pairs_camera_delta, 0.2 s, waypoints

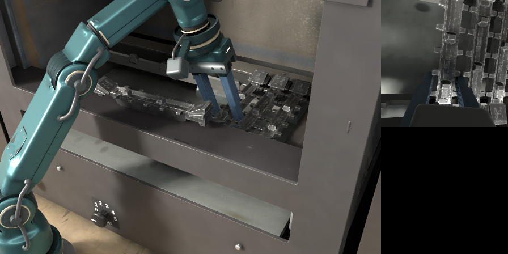R 61 -23 731, 32 74 60, 83 9 -55, 32. Camera 489, -3 -82 -57

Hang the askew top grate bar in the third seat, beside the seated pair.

position x=+1 y=+0 z=+1 rotation rx=+0.0 ry=-0.1 rz=+0.0 grip=+5
